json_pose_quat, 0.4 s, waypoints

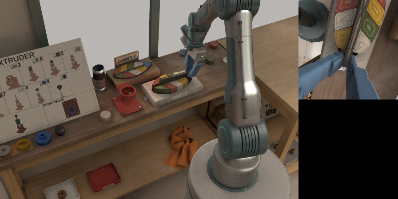R 431 -310 61, 3 8 -100, 92 -40 0, 12. Base. Camera -193 740 1049, 45 -56 -69, -77 -64 2
{"arm": {"position": [0.431, -0.310, 0.061], "rotation": [0.025, -0.835, -0.549, -0.034], "gripper": 0.012}, "base": [0.000, 0.000, 0.000]}

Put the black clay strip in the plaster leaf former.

{"arm": {"position": [0.432, -0.308, 0.050], "rotation": [0.016, -0.835, -0.550, -0.018], "gripper": 0.000}}
